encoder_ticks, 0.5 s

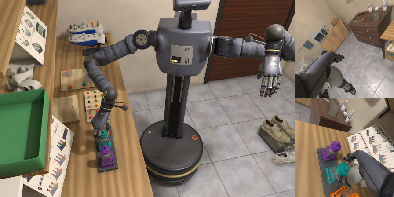R joints 30 63 -40 114 33 -76 66, 519 -361 123, 0 0 -100, 92 -40 0, 43, tips 15 17 124, 24 75 125, 5 74 125, -10 43 56, -22 41 51. L joints 113 79 -68 118 91 -98 39, 421 355 471, 0 0 -100, -100 0 0, 96, tips 15 12 123, 21 -106 124, 4 -106 125, -13 -107 122, -28 -104 102. Torso joints 740. Base. Camera 1352 -9 1184, -73 -10 -68, -15 99 1
2392,2767,1590,3343,2421,1178,2794,43,15,17,124,24,75,125,5,74,125,-10,43,56,-22,41,51,3332,2947,1272,3391,3088,930,2489,96,15,12,123,21,-106,124,4,-106,125,-13,-107,122,-28,-104,102,740,0,0,2048

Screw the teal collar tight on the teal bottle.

2436,2874,1532,3232,2862,1509,2084,55,15,12,124,24,80,126,6,82,125,-10,41,61,-21,39,55,3332,2946,1272,3391,3088,930,2489,96,15,12,123,21,-106,124,4,-106,125,-13,-107,122,-28,-104,102,740,0,0,2048
